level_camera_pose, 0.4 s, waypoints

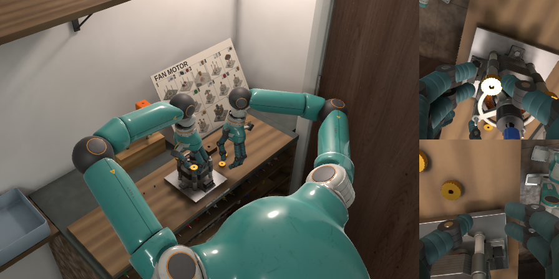R 56 969 1052, -13 98 -16, 66 -3 -75, 31, tips 0 -25 146, 12 23 147, -12 23 147. L -63 901 954, 8 100 3, -86 5 50, 24, tips 0 20 145, 12 -21 146, -12 -22 146. Base. Camera 1046, -1 64 77, 100 1 0
R514742513487598484566497425031t500500500i500500500m500500500 L484725488508600503414505550024t500500500i500500500m500500500 B500500500

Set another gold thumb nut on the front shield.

R509746523503600495550494413032t500499500i500501500 L483738477518597518429500571027t500502500
